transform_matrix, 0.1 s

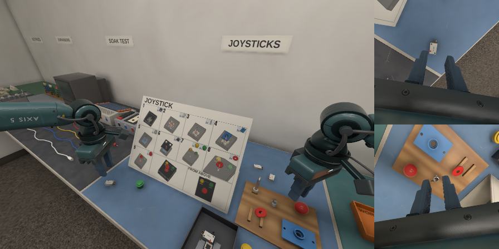R 354 -284 128, -1 1 -100, -34 94 1, 21. L 473 272 90, 0 1 -100, -100 10 0, 30. Base. Camera 119 0 472, 86 0 -51, 0 -100 0
right matrix: -0.939 -0.344 -0.007 0.354 -0.344 0.939 0.013 -0.284 0.002 0.014 -1.000 0.128; gripper: 0.021
left matrix: -0.098 -0.995 -0.004 0.473 -0.995 0.098 0.008 0.272 -0.007 0.005 -1.000 0.090; gripper: 0.030
base: 0.000 0.000 0.000

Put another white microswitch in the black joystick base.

right matrix: -0.953 -0.302 -0.007 0.357 -0.302 0.953 0.004 -0.299 0.005 0.006 -1.000 0.131
left matrix: 0.024 -1.000 0.004 0.481 -1.000 -0.024 0.008 0.280 -0.008 -0.004 -1.000 0.062
